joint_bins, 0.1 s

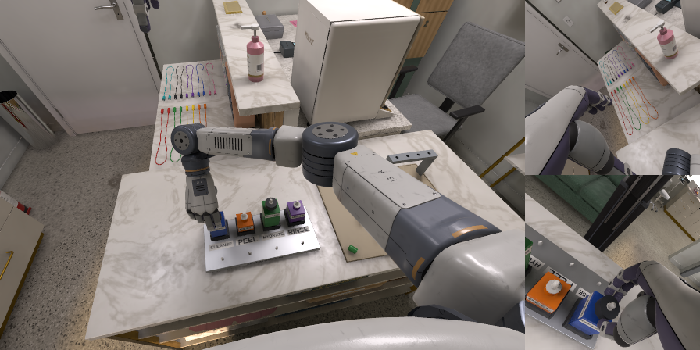R joints 73 -1 -93 57 109 -98 -121, 462 52 121, 0 1 -100, -100 -1 0, 31, tips 15 24 124, 24 70 125, 7 69 125, -10 40 66, -21 39 59. L joints 106 21 -65 78 66 -102 51, 620 82 560, 0 0 -100, -100 0 0, 96, tips 15 12 123, 21 -106 124, 4 -106 125, -13 -107 122, -28 -104 102. Torso joints 802. Base. Camera 124 -14 689, 62 -13 -77, -20 -98 0

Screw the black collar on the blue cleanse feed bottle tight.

128 127 128 126 128 127 127 64 128 127 128 128 129 128 128 126 128 128 128 128 128 128 128 128 129 128 129 128 128 128 255 128 128 128 128 128 128 128 128 128 128 128 128 128 128 128 128 128 128 128
